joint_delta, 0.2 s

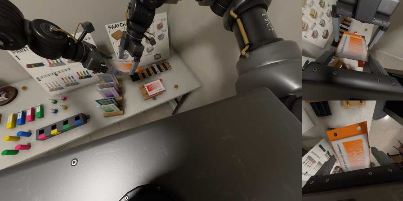R joints 100 22 -91 102 -62 20 73, 492 -16 1066, -12 48 -87, -97 -24 0, 110. L joints 101 34 -91 122 -51 0 107, 479 37 1090, 16 -62 -76, -97 -25 0, 99. Torso joints 755. Base. Head -18 65. Camera 109 -19 1428, 41 -13 -90, -30 -95 0

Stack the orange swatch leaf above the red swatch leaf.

R500500500499500500499494 L500500500500500500500494 B500500500
